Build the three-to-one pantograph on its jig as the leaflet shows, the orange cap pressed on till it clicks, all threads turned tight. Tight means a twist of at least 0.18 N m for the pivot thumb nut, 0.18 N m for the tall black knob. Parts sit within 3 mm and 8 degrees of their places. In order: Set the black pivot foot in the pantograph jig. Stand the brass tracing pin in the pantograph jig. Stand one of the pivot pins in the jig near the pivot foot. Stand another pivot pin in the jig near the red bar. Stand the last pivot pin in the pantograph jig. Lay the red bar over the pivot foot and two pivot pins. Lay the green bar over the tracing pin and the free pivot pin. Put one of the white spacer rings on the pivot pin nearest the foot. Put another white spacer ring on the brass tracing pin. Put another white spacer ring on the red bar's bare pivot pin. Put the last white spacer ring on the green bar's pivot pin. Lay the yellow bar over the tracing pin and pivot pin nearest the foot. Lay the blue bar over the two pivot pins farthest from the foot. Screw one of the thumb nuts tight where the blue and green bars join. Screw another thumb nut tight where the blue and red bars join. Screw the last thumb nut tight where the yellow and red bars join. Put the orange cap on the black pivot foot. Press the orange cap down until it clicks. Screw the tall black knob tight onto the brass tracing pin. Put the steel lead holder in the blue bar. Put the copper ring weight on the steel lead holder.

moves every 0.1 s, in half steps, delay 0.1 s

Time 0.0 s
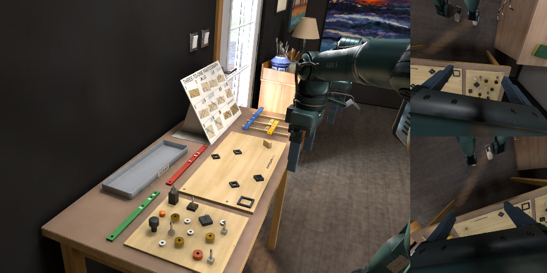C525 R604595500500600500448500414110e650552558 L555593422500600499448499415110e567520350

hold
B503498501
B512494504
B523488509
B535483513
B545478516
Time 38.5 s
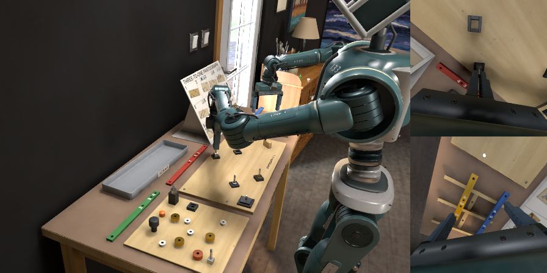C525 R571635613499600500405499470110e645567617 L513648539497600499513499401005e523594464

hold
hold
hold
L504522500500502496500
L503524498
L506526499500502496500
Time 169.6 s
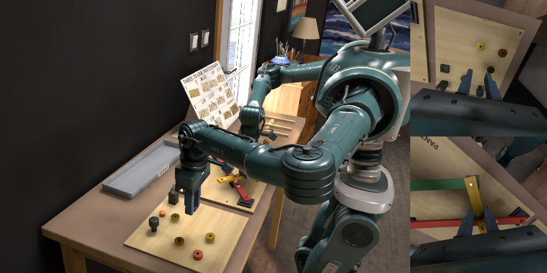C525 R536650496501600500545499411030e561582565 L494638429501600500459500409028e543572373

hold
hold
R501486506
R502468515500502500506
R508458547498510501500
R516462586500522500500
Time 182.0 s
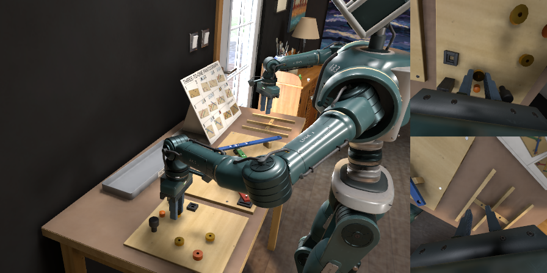C525 R571636613500600500455500589030e645568617 L484654448500600499462499408025e529587391

L552468602500464500500e472510546
L555474610500456500500
L559480612502452499500
L559482612502452499500
L559484612500452500500
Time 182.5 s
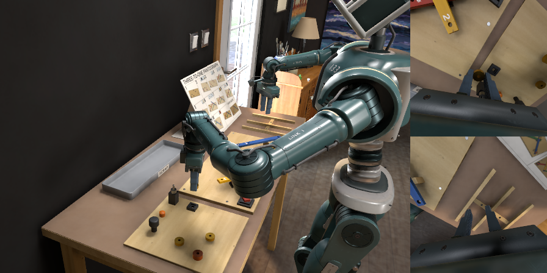C525 R571636613500600500455500589030e645568617 L498646476500600499497499400025e522592407

L560486614500452500500
L560488614500452500500
L559490612502450499500e493518606
L559492612502450499500e500514609
L559494612500452500500
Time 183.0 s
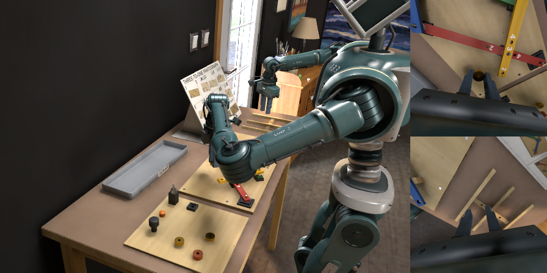C525 R571636613500600500455500589030e645568617 L513643506500600499540499408025e519598435

L560496614500452500500
L560496614501452502500
L560498611503452501500
L556500604503456501500
L547502591502464499500e536494588
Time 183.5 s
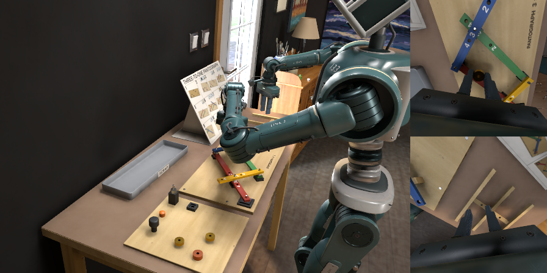C525 R571636613500600500455500589030e645568617 L529642535499600499575500434025e527601464

L538506575500472500500
L524510549500484500500
L514514526503492501500
L505512508
L501504502500500500500
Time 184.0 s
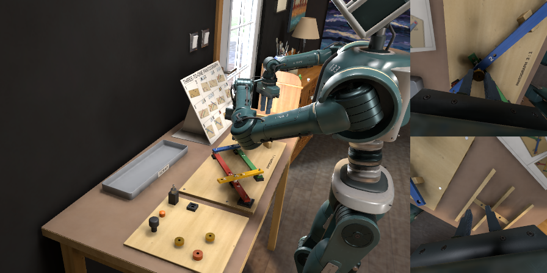C525 R571636613500600500455500589030e645568617 L536644550499600500586501448025e533601475

L500500500
hold
hold
hold
L500504500
L498508501
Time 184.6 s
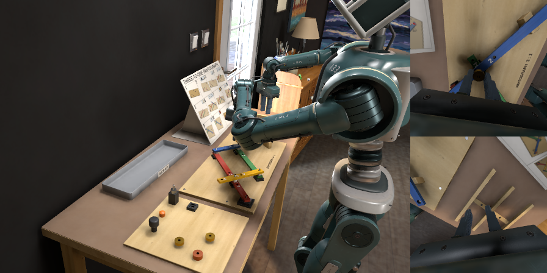C525 R571636613500600500455500589030e645568617 L536644550499600499586501448025e533601475

L498512501
L500510500
hold
hold
L500500500500548500500
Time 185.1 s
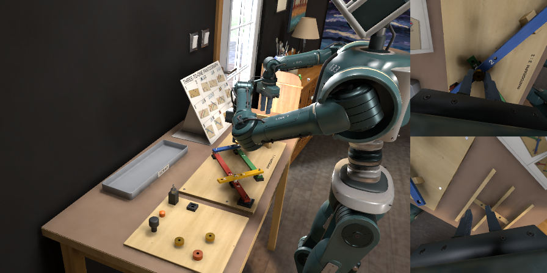C525 R571636613500600500455500589030e645568617 L536646550499600499585501448025e533601475

L500500500500596500500
L500500500500616500500e483472499
L500500500500612500500
L501500502500586500500
L501500502500556500500
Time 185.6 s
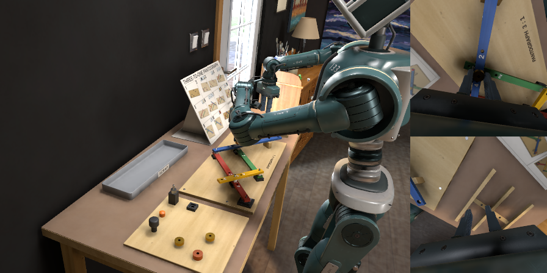C525 R571636613500600500455500589030e645568617 L536646550498600499520500402025e530596475

L501500502500542500500
L500500500502540499500
L500500500502538499500
L501500502500544500500
L501500502500570500500e492482503
